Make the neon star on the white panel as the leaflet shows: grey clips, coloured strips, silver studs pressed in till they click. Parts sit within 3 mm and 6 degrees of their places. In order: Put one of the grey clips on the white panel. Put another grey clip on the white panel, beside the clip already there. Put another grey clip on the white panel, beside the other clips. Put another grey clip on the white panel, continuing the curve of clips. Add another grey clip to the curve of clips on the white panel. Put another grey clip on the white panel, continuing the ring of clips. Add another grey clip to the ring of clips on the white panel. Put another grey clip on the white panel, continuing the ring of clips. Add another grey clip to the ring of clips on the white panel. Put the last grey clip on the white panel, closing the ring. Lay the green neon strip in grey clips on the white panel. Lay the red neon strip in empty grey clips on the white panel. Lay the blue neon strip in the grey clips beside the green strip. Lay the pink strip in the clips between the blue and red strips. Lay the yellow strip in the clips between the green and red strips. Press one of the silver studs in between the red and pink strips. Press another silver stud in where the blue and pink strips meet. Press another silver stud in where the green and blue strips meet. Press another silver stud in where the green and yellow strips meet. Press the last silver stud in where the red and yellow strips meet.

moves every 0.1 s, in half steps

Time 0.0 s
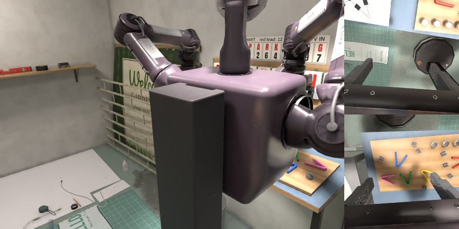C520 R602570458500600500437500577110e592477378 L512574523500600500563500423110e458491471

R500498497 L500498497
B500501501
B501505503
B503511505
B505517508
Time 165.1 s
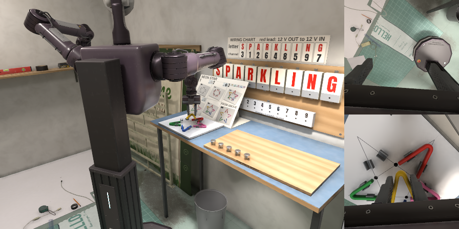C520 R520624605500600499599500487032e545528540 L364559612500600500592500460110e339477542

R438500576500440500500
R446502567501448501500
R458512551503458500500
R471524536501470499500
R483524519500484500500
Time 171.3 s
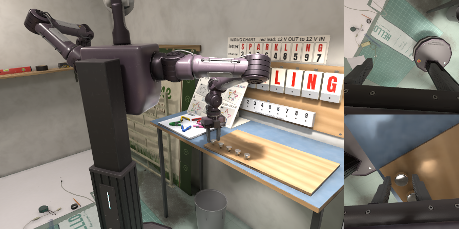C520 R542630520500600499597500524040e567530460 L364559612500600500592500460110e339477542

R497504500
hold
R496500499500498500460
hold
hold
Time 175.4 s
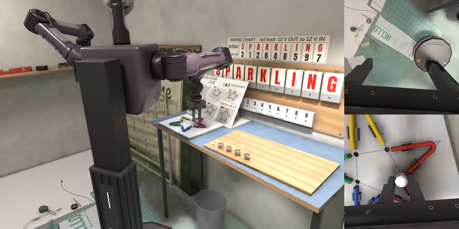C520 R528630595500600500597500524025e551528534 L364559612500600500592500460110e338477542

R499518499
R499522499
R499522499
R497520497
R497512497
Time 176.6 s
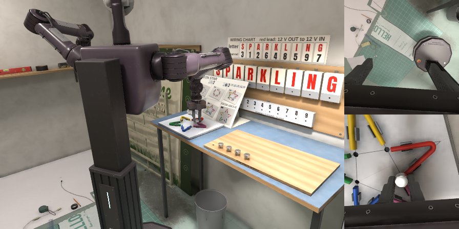C520 R528631595500600500597500524025e551528534 L364559612500600500592500460110e338477542

hold
hold
R497500500500500500511
hold
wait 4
R497500497
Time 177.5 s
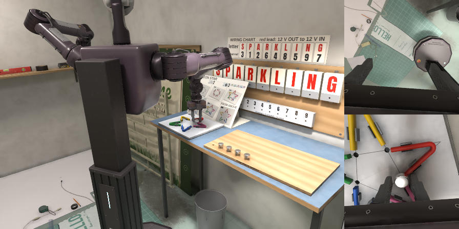C520 R528631595500600500597500524036e551528534 L364559612500600500592500460110e338477542

R497486497
R498468496500500500504
R500464484
R505470467
R511482445
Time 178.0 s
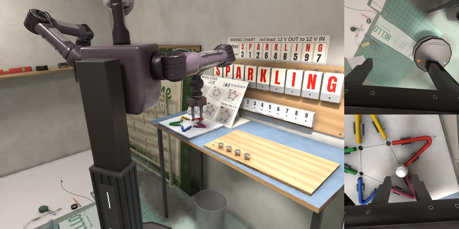C520 R529624591500600500597500524040e554524530 L364559612500600500592500460110e338477542

R515494425
R518500410
R521500401
R522500397
R522500397
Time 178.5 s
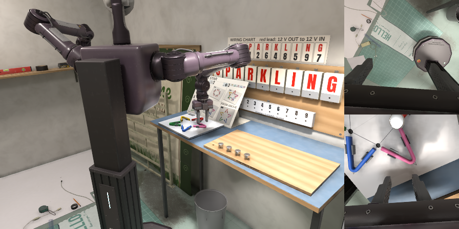C520 R535623567500600500597500524040e566524509 L364559612500600500592500460110e338477542

R519500397
R519502397
R522502397
R523500395
R522500397
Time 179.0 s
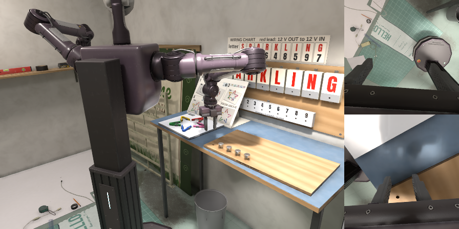C520 R542623538500600500597500524040e570526478 L364559612500600500592500460110e338477542

R521500398
R518500404
R517502414
R514502433
R508500451
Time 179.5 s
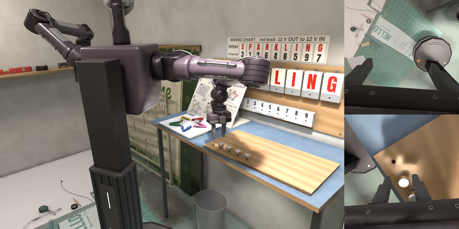C520 R548623514500600500597500524040e561531447 L364559612500600500592500460110e339477542

R504506471
R502514486
R500512494
hold
hold
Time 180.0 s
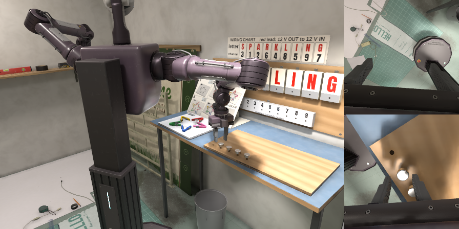C520 R549625510500600500597500524040e558531442 L364559612500600500592500460110e339477542

R499512501
R500526503
R502528504
R500522503
R499512501
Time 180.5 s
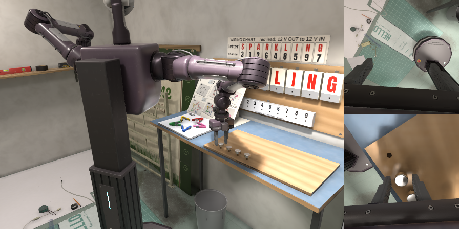C520 R550630510500600500597501524040e560531445 L364559612500600500592500460110e339477542

hold
hold
R496500499501502499460
hold
R497500500500500500500
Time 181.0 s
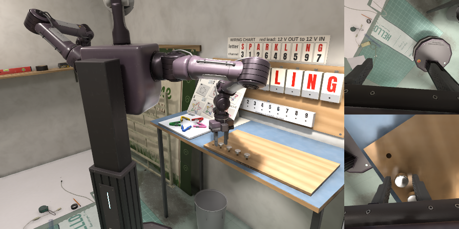C520 R550631510500600500597500524040e560531445 L364559612500600500592500460110e339477542

hold
hold
hold
hold
hold
R497480500
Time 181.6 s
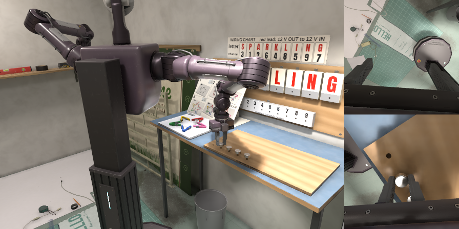C520 R550631510500600500597500524024e560531445 L364559612500600500592500460110e339477542

R495460503
R490452515
R482452532
R475462555
R468478573
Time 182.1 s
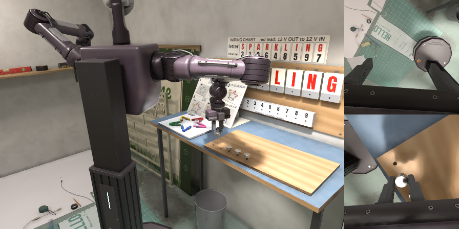C520 R546618519500600500597500524024e563530451 L364559612500600500592500460110e339477542

R464490583
R463498584
R461500580
R461500580
R463500582
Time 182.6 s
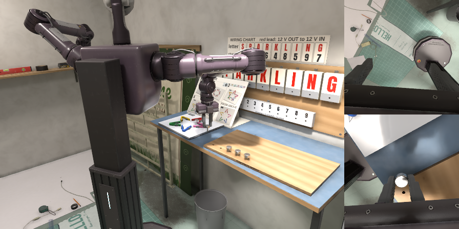C520 R536618542500600500597500524024e571527481 L364559612500600500591500460110e339477542

R463500582
R463500582e488488589
R463500582e481480588
R463500582e477482581
R464500580
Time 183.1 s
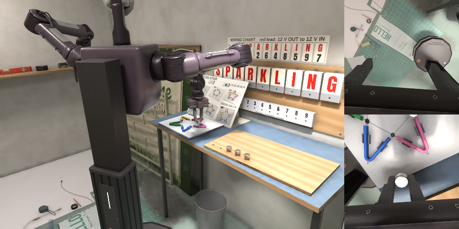C520 R526618565500600500597500524024e566523509 L364559612500600500592500460110e339477542

R464500580
R466504574e464486567
R474514560e469484553
R480522544e477500535
R487524521e488514516
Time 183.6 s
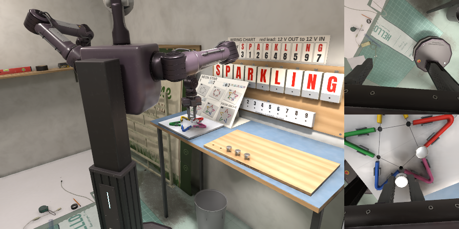C520 R519622582500600500597500524024e556521527 L364559612500600500592500460110e338477542

R495518506
R497510500
hold
hold
hold
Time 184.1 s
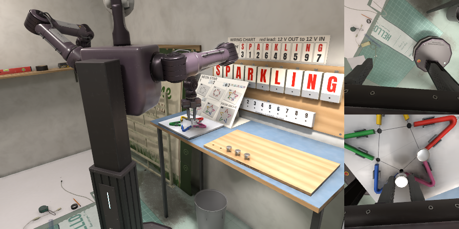C520 R519623582500600500597500524024e556523528 L364559612500600500592500460110e339477541

R497510500
R497520500
R497524500
R497522497
R497518497
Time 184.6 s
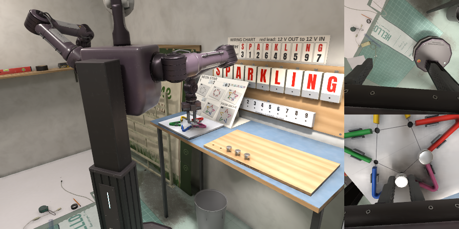C520 R519628582500600500597500524024e555525529 L364559612500600500592500460110e339477541

R497516500
R497516500
R496518499
R499518499
R499522499
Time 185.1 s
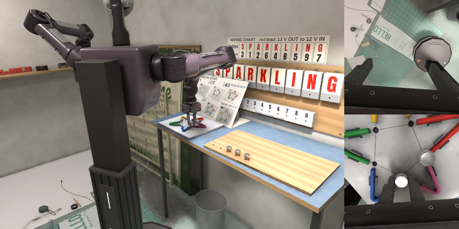C520 R519630582500600500597500524024e555527530 L364559611500600500591500460110e339477542

hold
hold
R499512499
R499506499
R497504500
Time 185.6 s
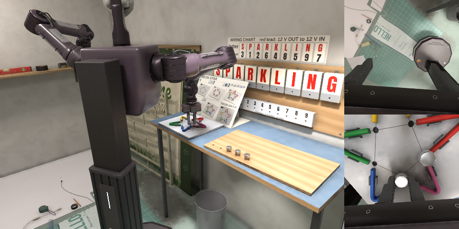C520 R519630582499600500597501524024e555527530 L364559612500600500591500460110e339478542

hold
hold
hold
R497500500
hold
hold
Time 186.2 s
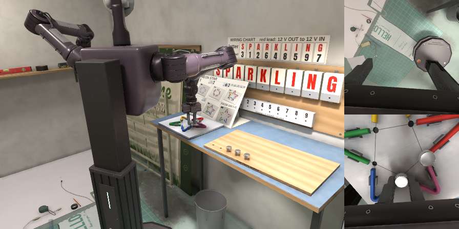C520 R519630582499600500597501524024e555527530 L364559612500600500592500460110e339477542

hold
R497500500500500500511
hold
hold
hold
hold
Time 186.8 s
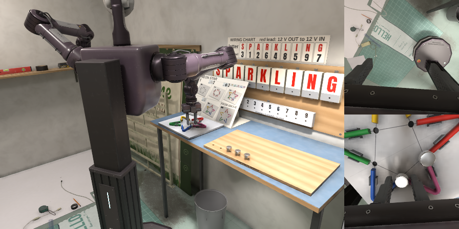C520 R519630583499600500597501524035e555527530 L364559612500600500592500460110e339477541

hold
hold
R499486499
R497470497500500497504
R502464486
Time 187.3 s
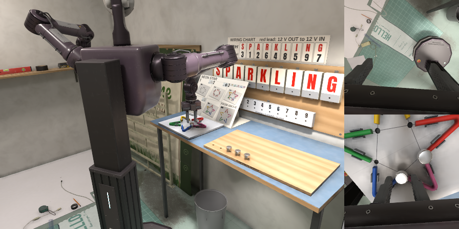C520 R519627583500600500597500524035e555525529 L364559612500600500592500460110e339477541

R511470470500500500500
R521482449
R528494432
R533500420
R536500414
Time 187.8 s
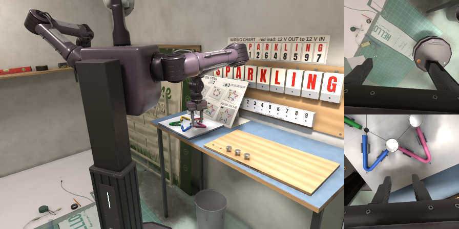C520 R527623565500600500597500524039e564523514 L364559612500600500592500460110e339477541

R534500413
R533500414
R534502413
R536502414
R536500414
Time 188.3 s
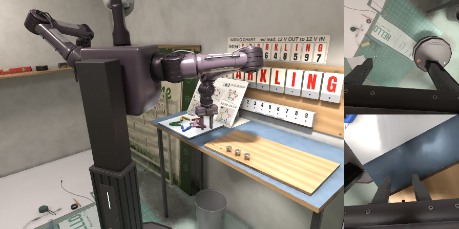C520 R537623544500600500597500524039e570525487 L364559612500600500592500460110e339478542

R534500416
R534500416
R534500416
R533502414
R534502416
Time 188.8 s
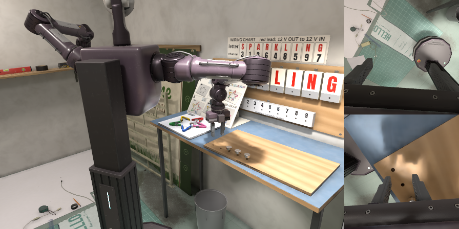C520 R548623518500600500597500524039e565531454 L364559612500600500592500460110e339477542

R533500417e443506396
R532500422e444482413 Le501498499
R527500433e454472438
R520500453e466476460
R510506474e482486478
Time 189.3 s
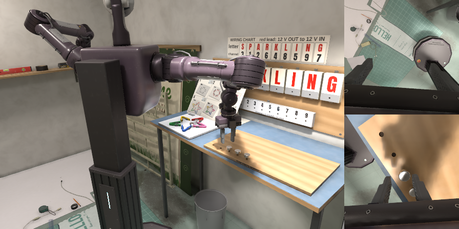C520 R556623501500600500597500524039e552528434 L364559612500600500592500460110e339478542

R505514488e494490495
R501512496e500494500
Re500500500
hold
hold
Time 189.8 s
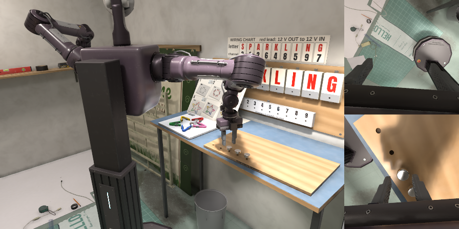C520 R557625500500600500597500524039e551527433 L364559612500600500592500460110e339478542

R497512500
R500526503
R500528503
R500524500500498500500
hold
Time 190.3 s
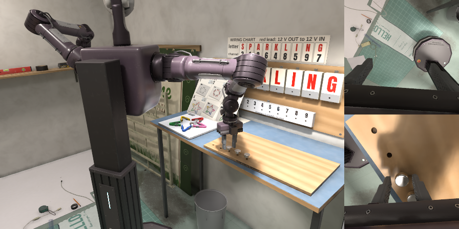C520 R557631500500600500597500525039e553527436 L364559612500600500592500460110e339478542

R497504500
hold
R497500500500500500460
hold
hold
hold
